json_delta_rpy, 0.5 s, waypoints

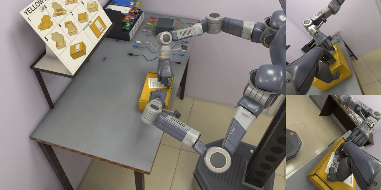R 501 74 64, -1 1 -100, -46 89 1, 26, tips 15 18 107, 16 75 107, 6 44 75, -10 41 66, -22 39 59. L 472 215 70, 9 -42 -90, -18 88 -43, 35, tips 15 -21 124, 21 -72 125, 4 -71 124, -12 -73 121, -28 -75 109. Base. Camera 185 1000 1005, 31 -62 -73, -90 -43 -2

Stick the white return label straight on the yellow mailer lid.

{"right": {"position": {"x": 5.1, "y": -10.0, "z": 11.1}, "rotation": {"roll": 0.7, "pitch": 0.1, "yaw": -0.1}, "thumb": {"thumb_x": 0.5, "thumb_y": 0.0, "thumb_z": 0.3}, "index": {"index_x": -0.1, "index_y": 0.1, "index_z": 0.0}, "middle": {"middle_x": 0.0, "middle_y": 0.0, "middle_z": 0.1}, "ring": {"ring_x": 0.0, "ring_y": 0.1, "ring_z": -0.4}, "little": {"little_x": 0.4, "little_y": 0.1, "little_z": -1.4}}, "left": {"position": {"x": 0.8, "y": -1.1, "z": -5.8}, "rotation": {"roll": 0.4, "pitch": 0.4, "yaw": -0.1}, "grip": 0.38, "thumb": {"thumb_x": -0.1, "thumb_y": -0.3, "thumb_z": 0.7}, "index": {"index_x": 0.0, "index_y": 0.4, "index_z": 0.5}, "middle": {"middle_x": -0.2, "middle_y": -4.7, "middle_z": 2.9}, "ring": {"ring_x": 0.0, "ring_y": -0.7, "ring_z": 0.7}, "little": {"little_x": 0.1, "little_y": -0.1, "little_z": -0.2}}, "base": {"forward": -0.2, "left": -0.6, "turn_left": 0.0}}
